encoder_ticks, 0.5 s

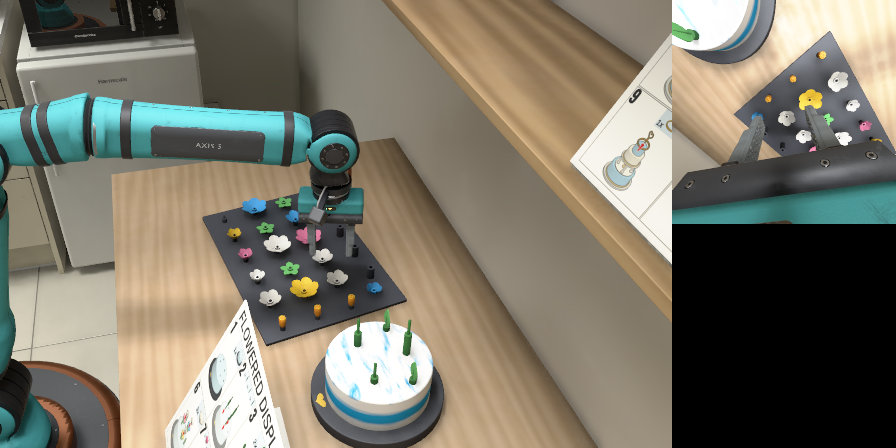R joints -3 9 89 0 82 -81, 747 32 170, 1 0 -100, -99 11 -1, 54. Camera 671 -948 982, 7 79 -61, 100 -8 1
2018,2145,3057,2049,2983,1126,54

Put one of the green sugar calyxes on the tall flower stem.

1923,2105,3201,2051,2882,1260,54
